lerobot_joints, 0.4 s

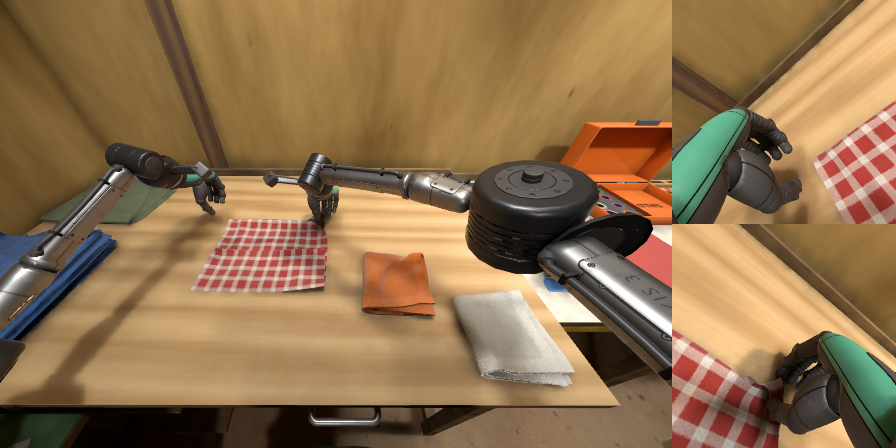R joints 99 1 -105 55 63 -61 69, 669 50 843, -2 0 -100, 100 -6 -2, 25, tips 15 28 124, 21 68 125, 4 69 125, -12 66 122, -28 68 109. L joints 54 46 -27 86 48 -69 11, 654 327 899, 9 0 -100, -99 10 -9, 30, tips 15 -24 124, 21 -69 125, 4 -70 125, -13 -70 122, -28 -72 109. Torso joints 206. Base. Head 0 32. Camera 165 0 1261, 75 0 -66, 0 -100 0
{"right_j1.pos": 98.8, "right_j2.pos": 0.9, "right_j3.pos": -104.7, "right_j4.pos": 54.7, "right_j5.pos": 63.4, "right_j6.pos": -60.8, "right_j7.pos": 69.3, "right_grip.pos": 26, "right_thumb_x.pos": 15.3, "right_thumb_y.pos": 28.3, "right_thumb_z.pos": 124.0, "right_index_x.pos": 21.0, "right_index_y.pos": 68.0, "right_index_z.pos": 125.2, "right_middle_x.pos": 4.1, "right_middle_y.pos": 68.9, "right_middle_z.pos": 125.1, "right_ring_x.pos": -12.4, "right_ring_y.pos": 66.0, "right_ring_z.pos": 121.8, "right_little_x.pos": -27.6, "right_little_y.pos": 67.8, "right_little_z.pos": 109.3, "left_j1.pos": 53.9, "left_j2.pos": 45.6, "left_j3.pos": -27.3, "left_j4.pos": 86.1, "left_j5.pos": 47.6, "left_j6.pos": -68.9, "left_j7.pos": 10.9, "left_grip.pos": 31, "left_thumb_x.pos": 14.5, "left_thumb_y.pos": -24.2, "left_thumb_z.pos": 124.1, "left_index_x.pos": 21.1, "left_index_y.pos": -69.1, "left_index_z.pos": 124.9, "left_middle_x.pos": 3.8, "left_middle_y.pos": -69.6, "left_middle_z.pos": 124.9, "left_ring_x.pos": -12.8, "left_ring_y.pos": -69.8, "left_ring_z.pos": 121.7, "left_little_x.pos": -27.7, "left_little_y.pos": -71.5, "left_little_z.pos": 108.9, "t1.pos": 205.9, "forward.pos": 0.0, "left.pos": 0.0, "turn_left.pos": 0.0, "pan.pos": 0.1, "tilt.pos": 31.6}

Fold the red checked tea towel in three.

{"right_j1.pos": 99.0, "right_j2.pos": 1.4, "right_j3.pos": -104.7, "right_j4.pos": 56.1, "right_j5.pos": 63.1, "right_j6.pos": -61.2, "right_j7.pos": 70.2, "right_grip.pos": 16, "right_thumb_x.pos": 15.3, "right_thumb_y.pos": 32.5, "right_thumb_z.pos": 124.0, "right_index_x.pos": 21.2, "right_index_y.pos": 62.5, "right_index_z.pos": 125.2, "right_middle_x.pos": 4.1, "right_middle_y.pos": 61.2, "right_middle_z.pos": 125.1, "right_ring_x.pos": -12.5, "right_ring_y.pos": 60.0, "right_ring_z.pos": 121.8, "right_little_x.pos": -27.7, "right_little_y.pos": 61.8, "right_little_z.pos": 109.3, "left_j1.pos": 53.9, "left_j2.pos": 45.6, "left_j3.pos": -27.3, "left_j4.pos": 86.1, "left_j5.pos": 47.6, "left_j6.pos": -68.9, "left_j7.pos": 10.9, "left_grip.pos": 31, "left_thumb_x.pos": 14.7, "left_thumb_y.pos": -24.1, "left_thumb_z.pos": 124.0, "left_index_x.pos": 21.1, "left_index_y.pos": -69.2, "left_index_z.pos": 124.9, "left_middle_x.pos": 3.8, "left_middle_y.pos": -69.6, "left_middle_z.pos": 124.8, "left_ring_x.pos": -12.7, "left_ring_y.pos": -69.9, "left_ring_z.pos": 121.6, "left_little_x.pos": -27.7, "left_little_y.pos": -71.7, "left_little_z.pos": 108.9, "t1.pos": 205.9, "forward.pos": 0.0, "left.pos": 0.2, "turn_left.pos": 0.0, "pan.pos": 0.0, "tilt.pos": 31.7}
